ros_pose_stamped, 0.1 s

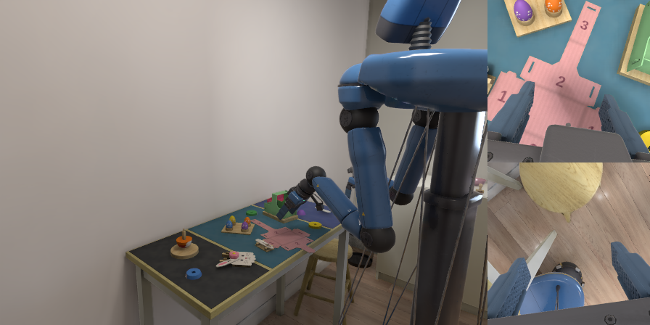R 487 -366 32, 14 -3 -99, -18 -98 1, 94. L 390 227 98, 55 16 -82, 26 -97 -1, 78. Base. Camera -504 1023 554, 82 -54 -20, -55 -84 0
right_pose: {position: {x: 0.4874, y: -0.3655, z: 0.0322}, orientation: {x: 0.993, y: -0.088, z: 0.071, w: 0.010}}
right_gripper: {position: 0.0940}
left_pose: {position: {x: 0.3898, y: 0.2269, z: 0.0982}, orientation: {x: -0.945, y: -0.123, z: -0.299, w: 0.045}}
left_gripper: {position: 0.0778}
base: {forward: 0.0000, left: 0.0000, turn_left: 0.000}

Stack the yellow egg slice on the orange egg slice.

right_pose: {position: {x: 0.4878, y: -0.3655, z: 0.0322}, orientation: {x: 0.993, y: -0.088, z: 0.072, w: 0.010}}
left_pose: {position: {x: 0.3837, y: 0.1749, z: 0.0860}, orientation: {x: -0.946, y: -0.121, z: -0.297, w: 0.041}}
base: {forward: 0.0000, left: -0.0001, turn_left: 0.000}
